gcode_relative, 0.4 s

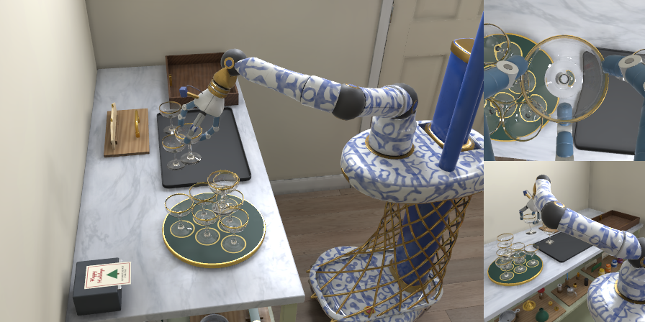R 712 -35 249, 51 -1 -86, -42 -88 -24, 71, tips 0 -49 147, 43 25 146, -28 16 146. Camera 924 1262 1135, -22 -77 -60, -96 26 1

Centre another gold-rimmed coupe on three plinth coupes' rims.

G91 G1 X12.5 Y88.7 Z1.6 A0.2 B-0.1 C7.8 S56.1
M100 (index) 0.7 -1.4 0.0
M100 (middle) -0.7 -0.5 0.9
